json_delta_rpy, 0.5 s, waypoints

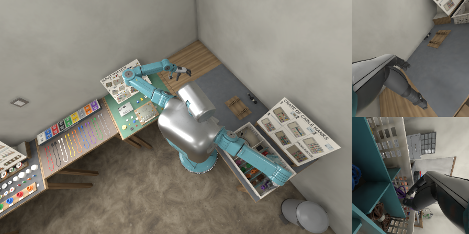R 32 -617 75, -65 11 -75, -34 -93 15, 3, tips 15 33 124, 16 57 125, 7 45 63. L 348 345 308, 0 0 -100, -83 56 0, 96, tips 15 12 123, 21 -106 124, 4 -106 125. Base. Camera -215 -284 1450, 19 36 -91, 62 -77 -17

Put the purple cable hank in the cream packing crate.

{"right": {"position": {"x": 1.3, "y": 0.2, "z": -6.9}, "rotation": {"roll": 0.0, "pitch": -0.2, "yaw": 0.2}, "grip": 0.00, "thumb": {"thumb_x": 1.1, "thumb_y": 8.7, "thumb_z": -2.6}, "index": {"index_x": 1.1, "index_y": -8.6, "index_z": -3.0}, "middle": {"middle_x": 0.0, "middle_y": 0.0, "middle_z": 0.3}}, "left": {"position": {"x": -0.1, "y": 0.1, "z": -0.1}}, "base": {"forward": 0.0, "left": 0.1, "turn_left": 0.0}}
